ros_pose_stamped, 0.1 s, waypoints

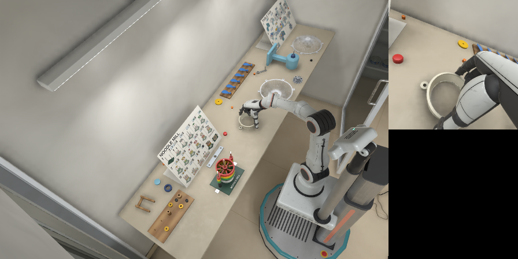R 551 -243 37, 6 16 -99, 93 -37 0, 93, tips 22 -12 176, 22 143 178, 9 62 106, -14 57 94, -31 56 84. Base. Camera 88 814 1527, 41 -44 -80, -85 -50 -16
pose: {position: {x: 0.5509, y: -0.2427, z: 0.0373}, orientation: {x: -0.825, y: -0.559, z: -0.070, w: 0.047}}
gripper: {position: 0.0930}
thumb: {thumb_x: 0.0217, thumb_y: -0.0118, thumb_z: 0.1762}
index: {index_x: 0.0217, index_y: 0.1430, index_z: 0.1775}
middle: {middle_x: 0.0090, middle_y: 0.0619, middle_z: 0.1056}
ring: {ring_x: -0.0139, ring_y: 0.0571, ring_z: 0.0939}
little: {little_x: -0.0305, little_y: 0.0555, little_z: 0.0845}
base: {forward: 0.0000, left: 0.0000, turn_left: 0.000}

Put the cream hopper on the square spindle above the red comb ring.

pose: {position: {x: 0.5505, y: -0.2426, z: 0.0375}, orientation: {x: -0.822, y: -0.562, z: -0.073, w: 0.050}}
gripper: {position: 0.0834}
thumb: {thumb_x: 0.0215, thumb_y: -0.0059, thumb_z: 0.1771}
index: {index_x: 0.0216, index_y: 0.1355, index_z: 0.1780}
middle: {middle_x: 0.0090, middle_y: 0.0620, middle_z: 0.1047}
ring: {ring_x: -0.0140, ring_y: 0.0567, ring_z: 0.0939}
little: {little_x: -0.0302, little_y: 0.0555, little_z: 0.0846}
